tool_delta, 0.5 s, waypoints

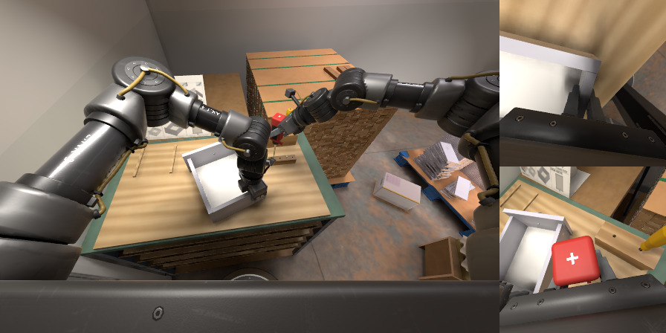R 100 431 514, -51 77 39, 60 0 80, 42. L 8 557 298, 0 100 0, 47 0 -88, 15. Base. Head 0 52. Camera 1514, 0 79 61, 100 0 0

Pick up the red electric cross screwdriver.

R506500492500500500490 L500500500501500500485
